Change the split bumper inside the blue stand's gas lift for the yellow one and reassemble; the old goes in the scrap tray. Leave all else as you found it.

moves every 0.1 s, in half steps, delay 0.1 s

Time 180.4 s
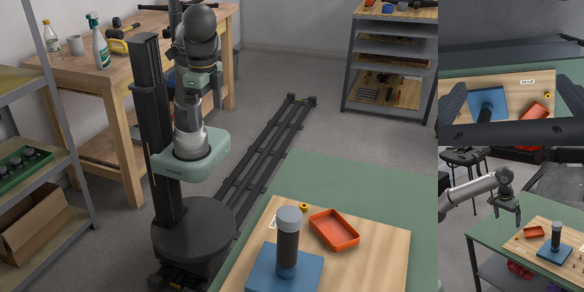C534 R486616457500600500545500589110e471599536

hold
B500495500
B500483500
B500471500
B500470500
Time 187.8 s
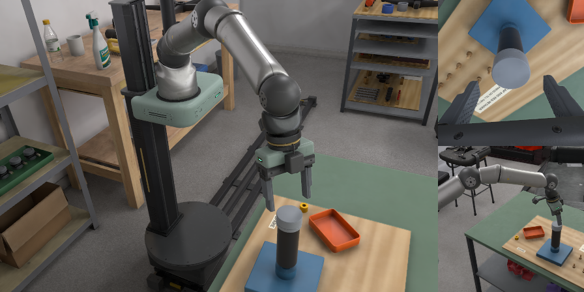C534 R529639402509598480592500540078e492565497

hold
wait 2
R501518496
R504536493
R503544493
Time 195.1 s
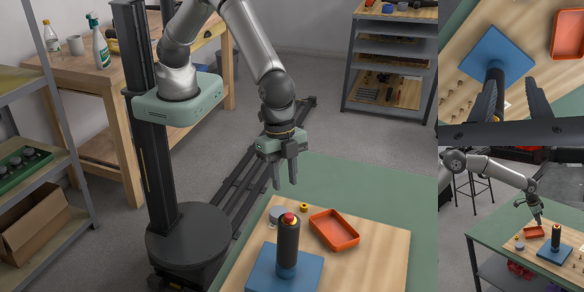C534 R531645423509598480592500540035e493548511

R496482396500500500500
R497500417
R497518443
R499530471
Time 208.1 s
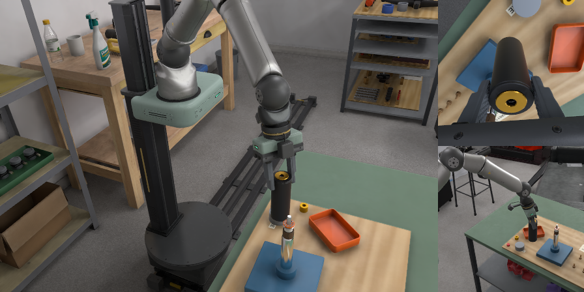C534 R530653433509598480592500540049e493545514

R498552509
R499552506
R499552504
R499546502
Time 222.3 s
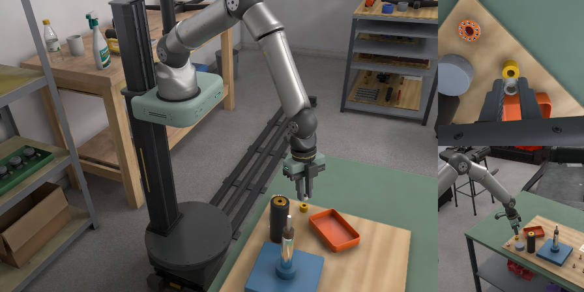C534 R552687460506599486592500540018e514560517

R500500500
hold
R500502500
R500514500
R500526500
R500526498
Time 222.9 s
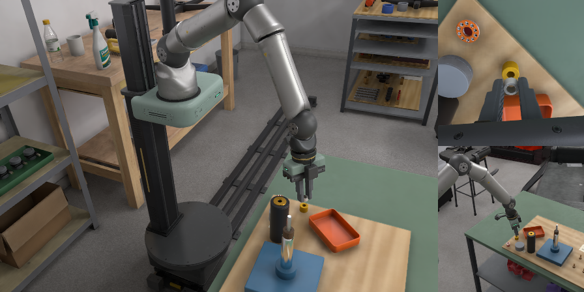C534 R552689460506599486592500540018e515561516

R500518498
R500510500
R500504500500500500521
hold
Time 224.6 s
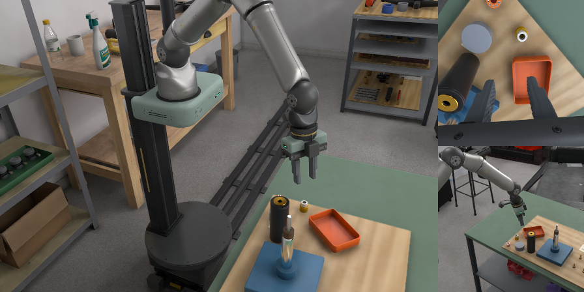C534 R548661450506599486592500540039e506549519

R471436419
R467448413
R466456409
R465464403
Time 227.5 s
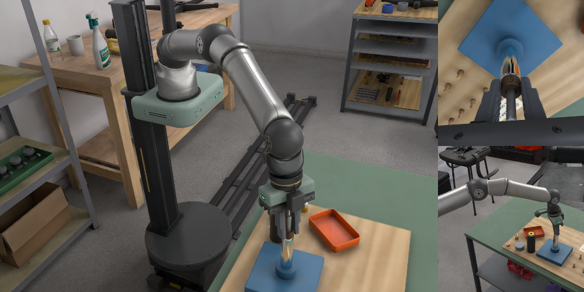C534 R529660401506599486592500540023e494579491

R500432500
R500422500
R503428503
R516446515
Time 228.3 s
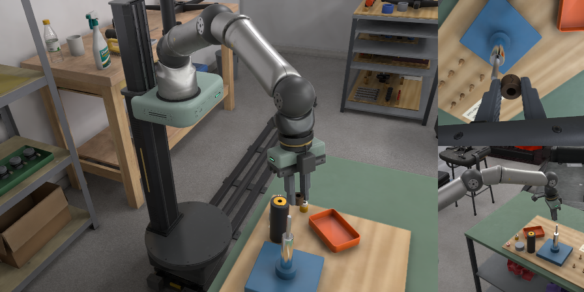C534 R536641407506599486592500540023e496568497

R573538567
R568550564
R565560559
R557572552
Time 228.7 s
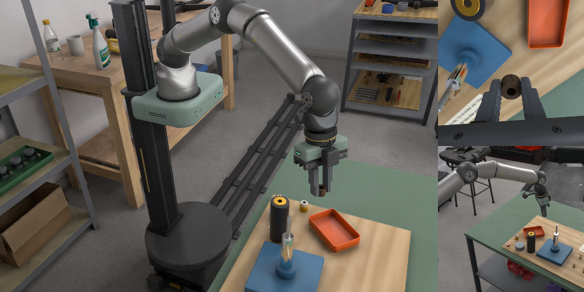C534 R552649421506599486592500540023e505565505

R550580546
R542588537
R534594531
R523596521
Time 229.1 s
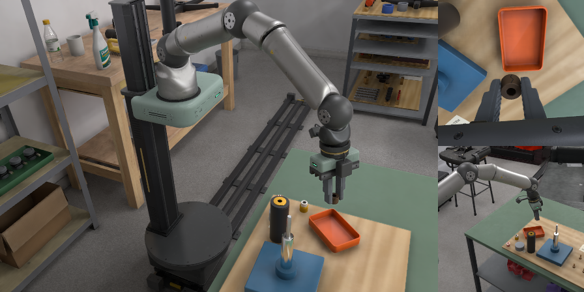C534 R564666432506599486592500540023e513571507

R515588513
R507566504
R502542501
R500520502
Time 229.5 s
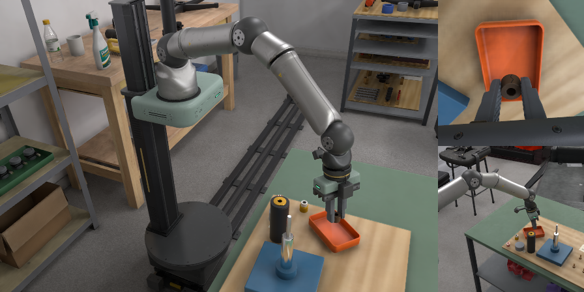C534 R567685435506599486592500540023e517581506

hold
hold
hold
R497512507
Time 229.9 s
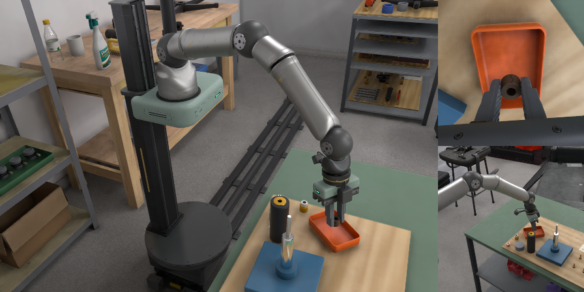C534 R567688435506599486592500540023e518583506

R496526511
R498534509
R501534504
R500526500
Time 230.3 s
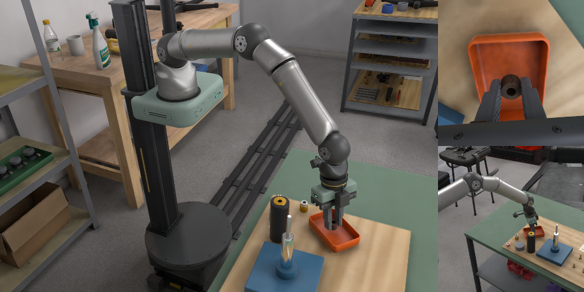C534 R567693437506599486592500540023e518585506

R500516500
R500506500
R500502500500500500510
hold
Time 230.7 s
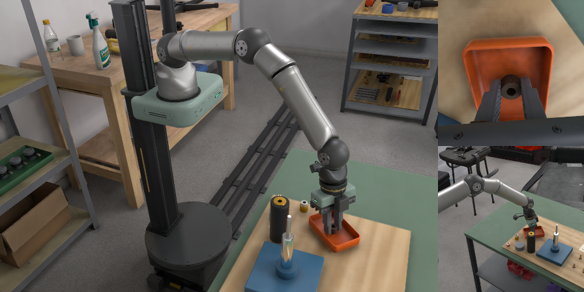C534 R567696437506599486592500540023e519587505

hold
hold
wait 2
R500472500
R499444502
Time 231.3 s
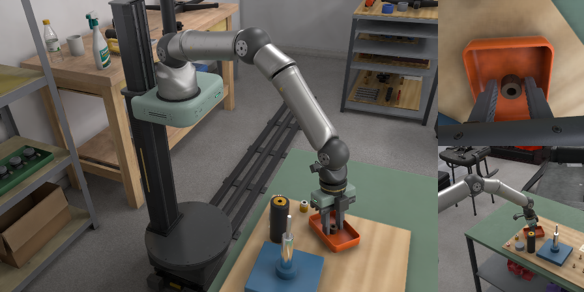C534 R567696437506599486592500540033e519587505

R490440517
R479456534
R464470556
R452484575500500500505
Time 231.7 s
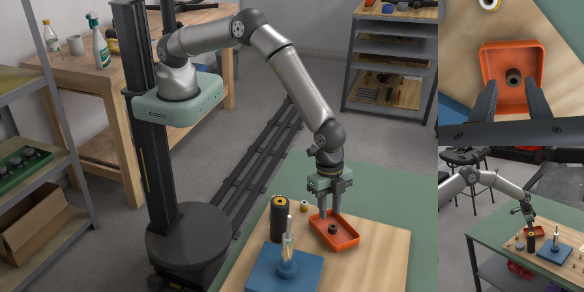C534 R564685442507599486592500540033e517575509

R449500582
R453514573
R468524549
R483524524
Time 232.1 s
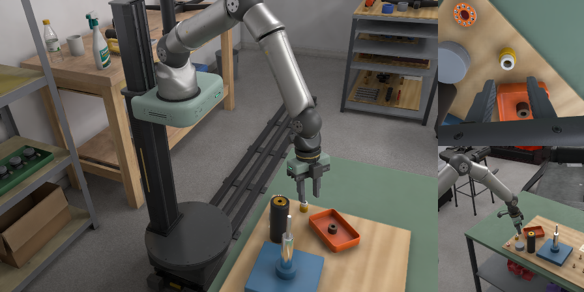C534 R553685458507599485592500540038e514561516

R494516510
hold
hold
hold
R500518500
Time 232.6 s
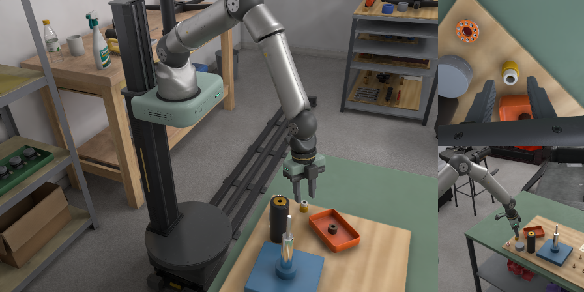C534 R552688460506599486592500540038e514561516

R500536500
R500542498
R500538498
R500524500
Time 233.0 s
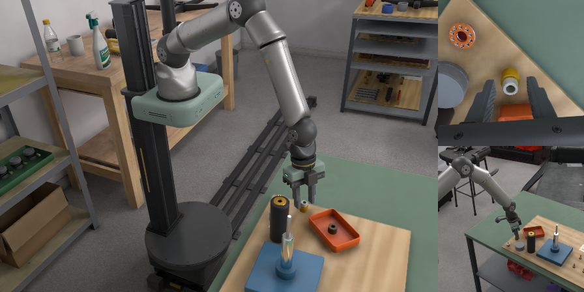C534 R552694460506599486592500540038e516565514

hold
R500500500
R500500500500500500476
hold
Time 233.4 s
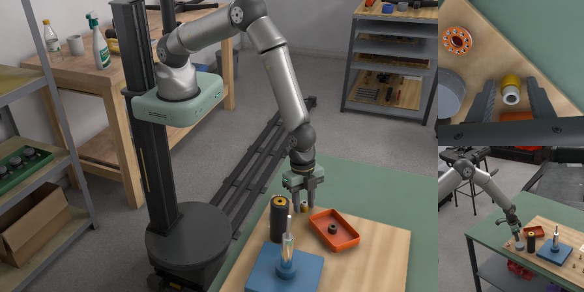C534 R552697460506599486592500540038e516567513

hold
hold
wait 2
R500488500
R500474500
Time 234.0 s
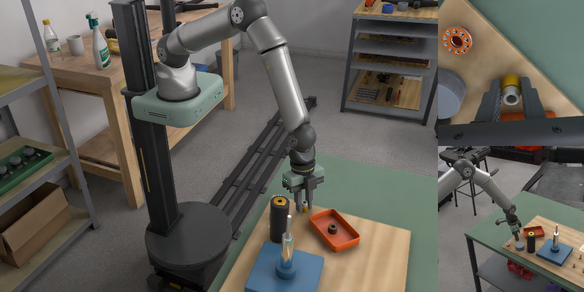C534 R552697460506599486592500540023e516567513

R500454498
R497436497
R495418487
R493410479
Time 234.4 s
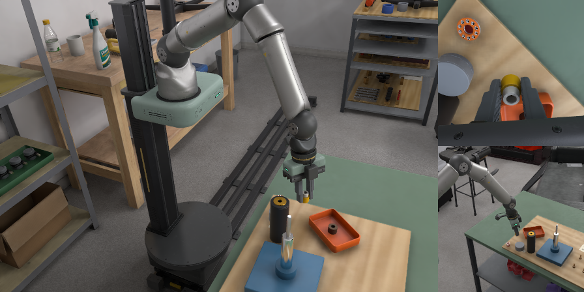C534 R552685460506599486592500540023e514561516

R488408468
R484410459
R480416449
R478422441
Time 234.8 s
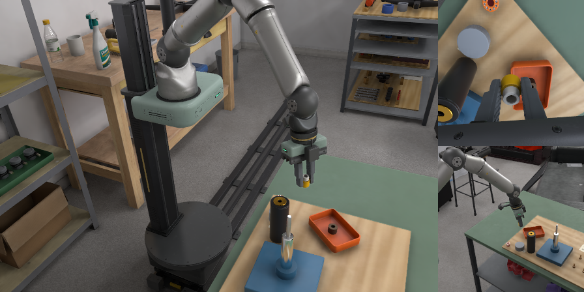C534 R549665452506599486592500540023e507551519

R476432432
R472438426
R469446421
R468452417
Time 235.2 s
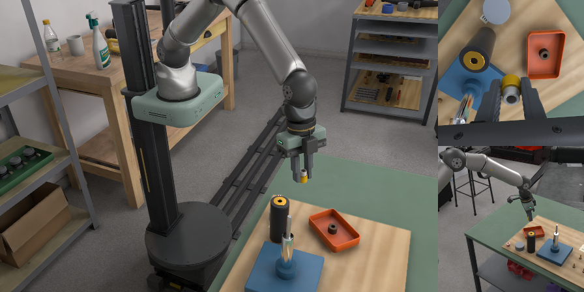C534 R542649434506599486592500540023e499550513

R467462413
R467470411
R466478409
R467486413
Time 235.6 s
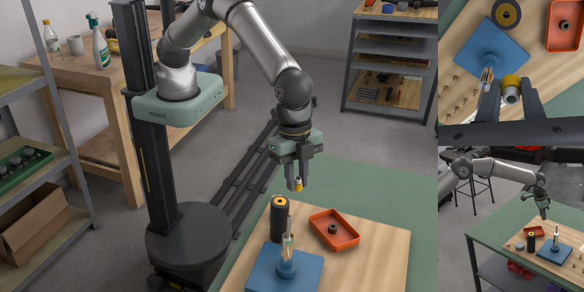C534 R535642417506599486592500540023e496556505

R472498426
R480506441
R487510464
R493512481
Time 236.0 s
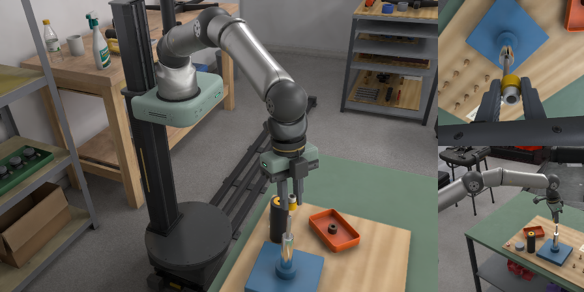C534 R530642402506599486592500540023e493570494

hold
R500504498
hold
hold
R500506500
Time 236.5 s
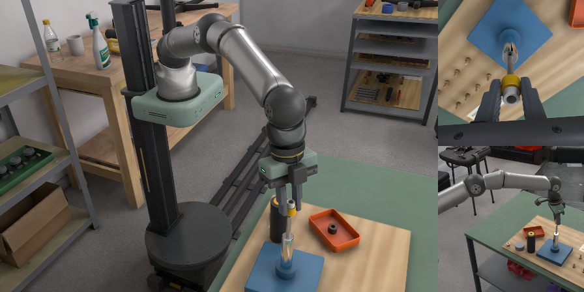C534 R529643401506599486592500540023e492574493

R500514500
R500522500
R500526500
R500516502
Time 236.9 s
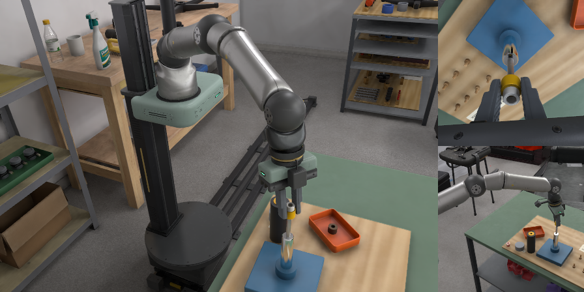C534 R529646401506599486592500540023e493575492

hold
R500504500
hold
R500506500
R500522500
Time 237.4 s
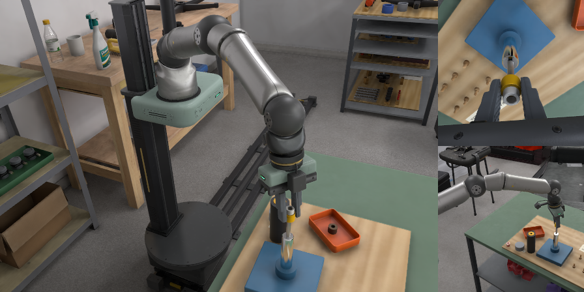C534 R529648401506599486592500540023e493575492

R500540500
R500552500
R500554500
R500548500
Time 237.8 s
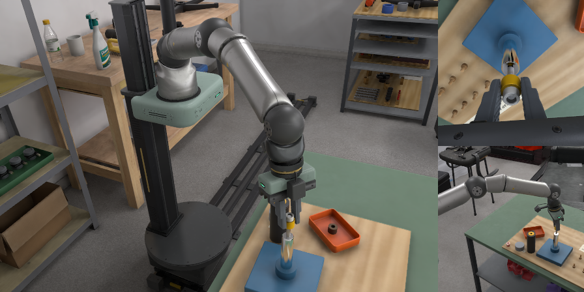C534 R529654401506599485592500540023e493577492

R500540500
R500532500
R500528500
R500528500
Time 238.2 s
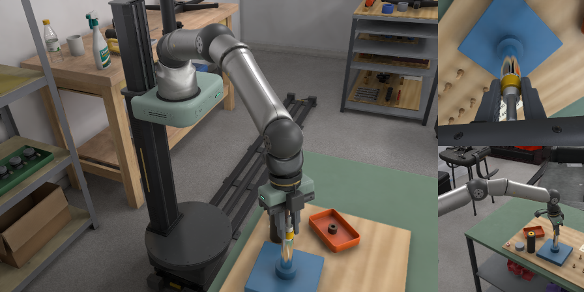C534 R529661401507599485592500540023e494580491

hold
hold
R500514500
R500502500500500500515
R500500500
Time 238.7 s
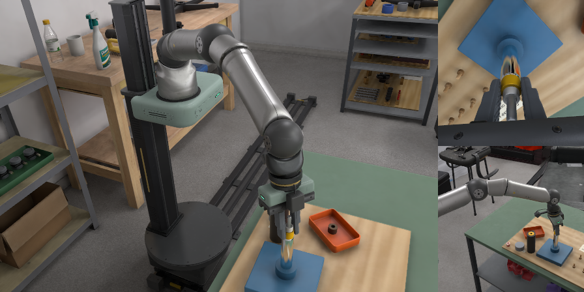C534 R529661401506599485592500540026e494580491

R500498500500500500500
R500498500
R500498500
R500488500
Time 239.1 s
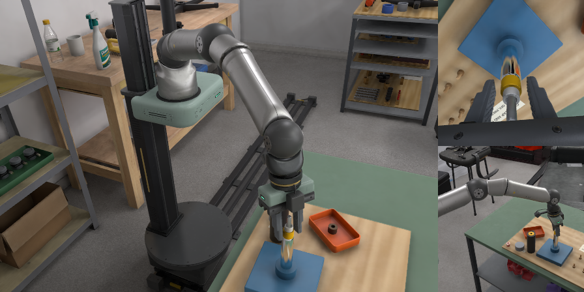C534 R529661401506599486592500540038e494579491

R500476500
R500458500
R500444500
R500440500
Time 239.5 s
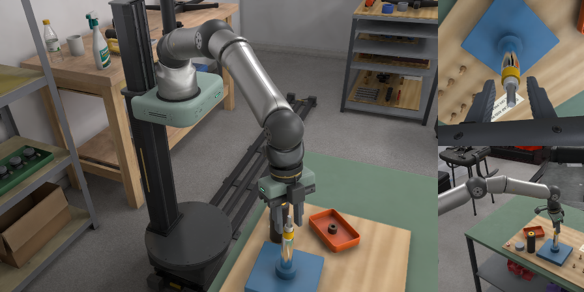C534 R529652401506599485592500540038e493576492

R501448504
R503462520
R504476544
R507488574
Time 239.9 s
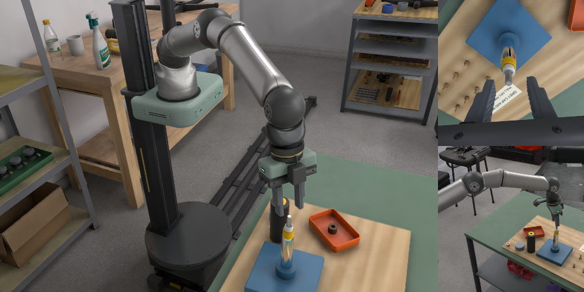C534 R530644404506599485592500540038e493571494

R509500599
R509512609
R509524609
R509534607
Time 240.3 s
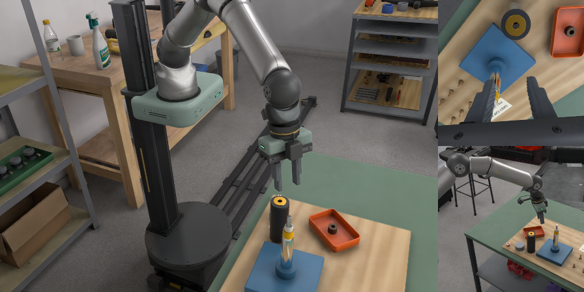C534 R532645425507599485592500540038e493552508

R508540605
R507548601
R508556597
R508564588
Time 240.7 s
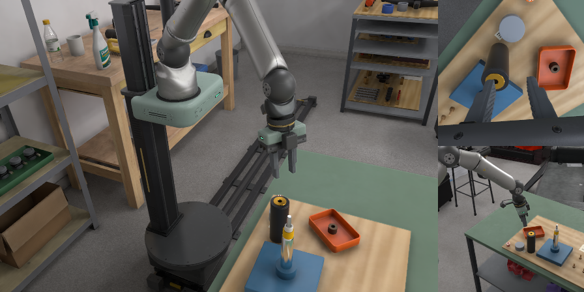C534 R534654448507599485592500540038e495542519

R507574581
R506584570
R505592558
R504598542
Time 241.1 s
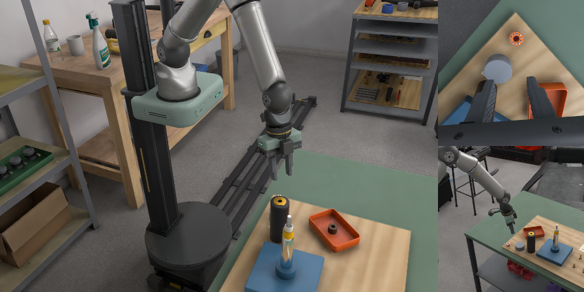C534 R535671465506599485592500540038e500543523

R502594528
R501572514
R501544506
R500520500
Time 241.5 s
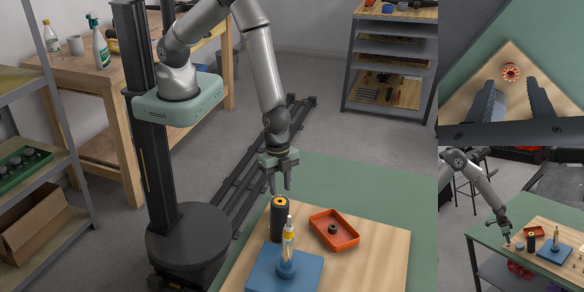C534 R536689470506599486592500540038e508552518

R500506500
hold
hold
R500510500
R500522500
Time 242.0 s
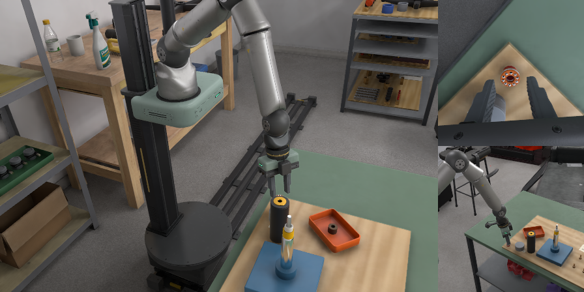C534 R536691470506599486592500540038e508554517

R500526500
R498522500
R500512500
R500506500
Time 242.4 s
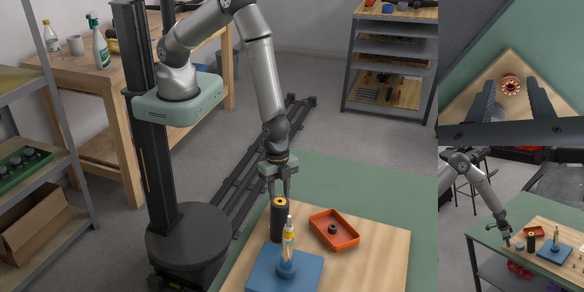C534 R536696470506599486592500540038e510558515

hold
hold
R500500498500500500482
hold
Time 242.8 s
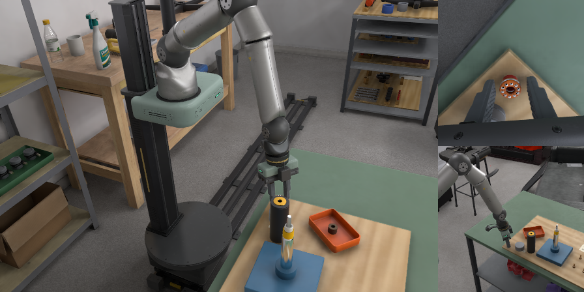C534 R536697470506599486592500540038e510558514

R500500500
hold
R500500500500500500494
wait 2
R500488500
R500472500
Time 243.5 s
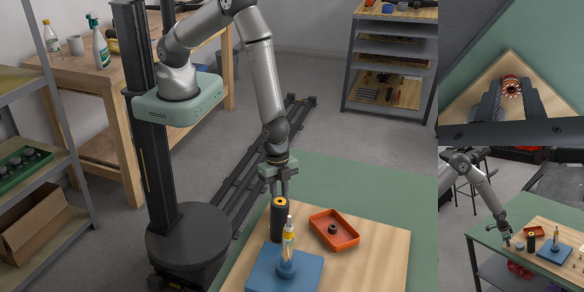C534 R536697470506599486592500540025e510558514

R499444496
R500418490
R499404478
R498402466
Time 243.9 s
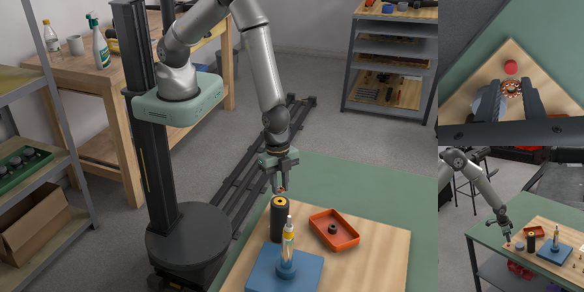C534 R535685469507599485592500540025e506550519

R494406450
R494412438
R493422426
R493432417
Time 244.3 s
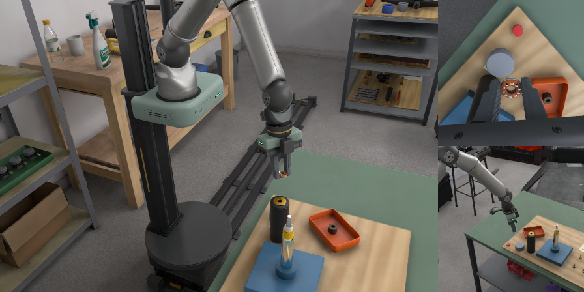C534 R534664459506599486592500540025e498542522

R494442411
R492448405
R491456401
R493464399
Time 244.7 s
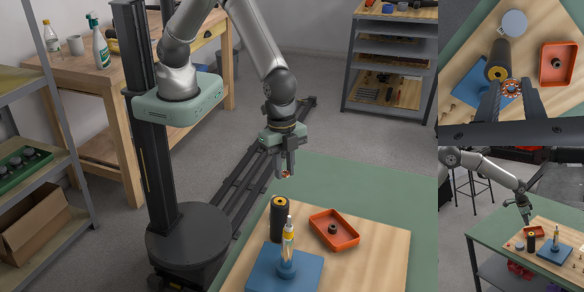C534 R533650439506599486592500540025e495544516

R492472397
R492480395
R492490397
R494500405
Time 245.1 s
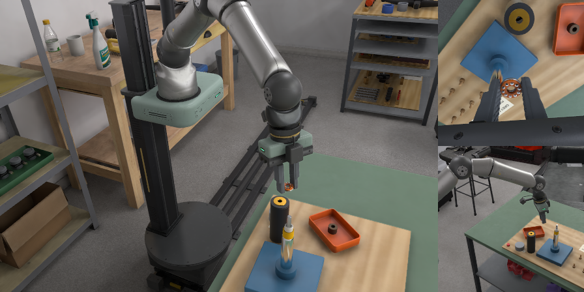C534 R531643417506599486592500540025e493556504

R494508432
R497512460
R500508484
hold
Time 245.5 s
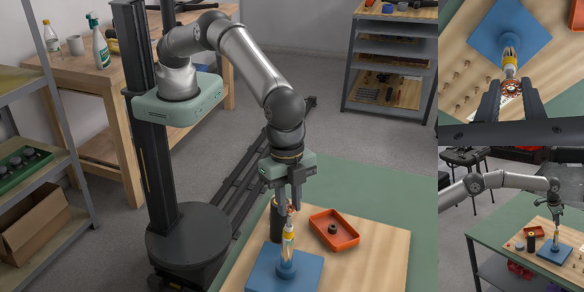C534 R529645402506599486592500540025e493573493

hold
R500498500
hold
R500506500
R500514498
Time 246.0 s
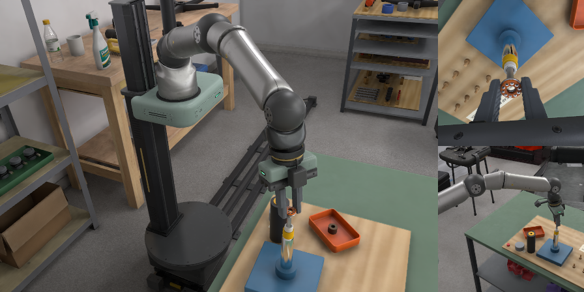C534 R529645401506599486592500540025e493574493

R500522498
R500524500
R500524500
R500526500
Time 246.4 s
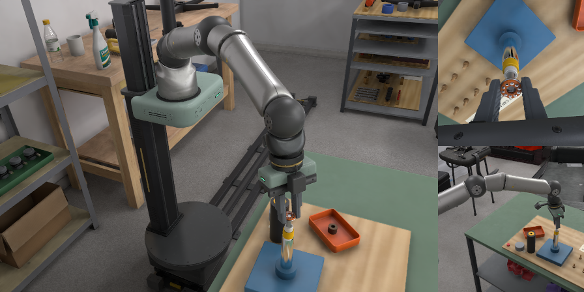C534 R529649401506599486592500540025e493575492

R500524500
R500520500
R500512500
hold
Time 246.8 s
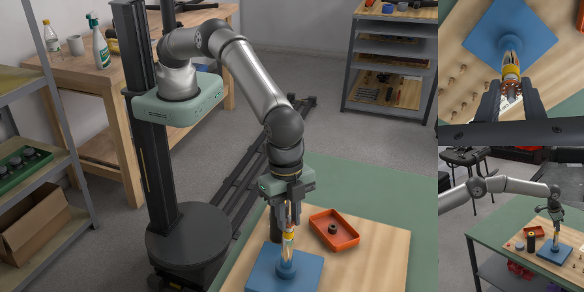C534 R529655401506599486592500540025e493577492

hold
R500502500500500500515
hold
hold
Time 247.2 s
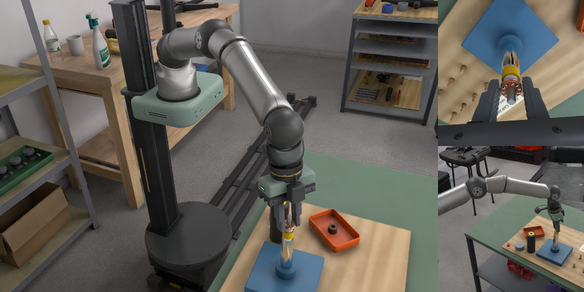C534 R529655401506599486592500540039e493577492

hold
R500494500
R500482500
R500464500
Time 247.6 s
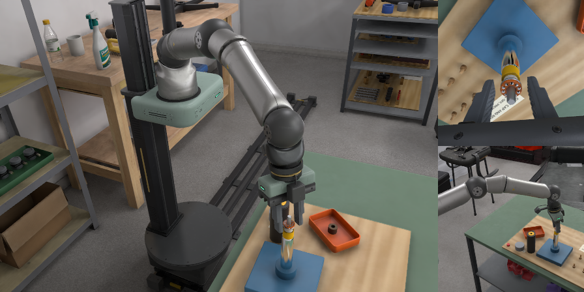C534 R529654401507599486592500540040e493577492

R500450500
R500446510
R500456533
R502476561
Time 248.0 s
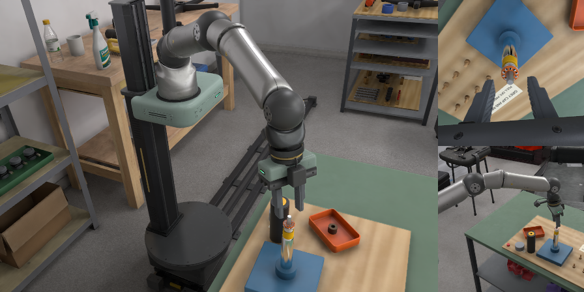C534 R529643404507599485592500540040e492568495

R502496588
R501520602500500502526
R501542602
R500562588
